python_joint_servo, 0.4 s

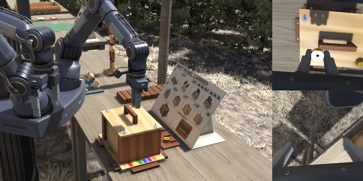R joints -15 -17 -28 115 -28 76 -7, 269 -372 1141, 0 0 -100, 0 100 0, 110. L joints -38 53 -6 74 -12 66 80, 489 -69 1037, -1 0 -100, -64 77 1, 26. Torso joints 592. Base. Camera 800 -1221 1629, -24 88 -41, 96 27 2
right.servo_j([-0.257, -0.289, -0.492, 2.014, -0.493, 1.332, -0.116])
right.gripper.move(0.110)
left.servo_j([-0.665, 0.924, -0.113, 1.288, -0.218, 1.143, 1.395])
left.gripper.move(0.026)
torso.move(0.592)
base.move(0.000, 0.000, 0.000)

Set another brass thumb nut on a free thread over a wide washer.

left.servo_j([-0.839, 0.983, -0.272, 1.192, -0.054, 1.205, 2.154])
left.gripper.move(0.000)
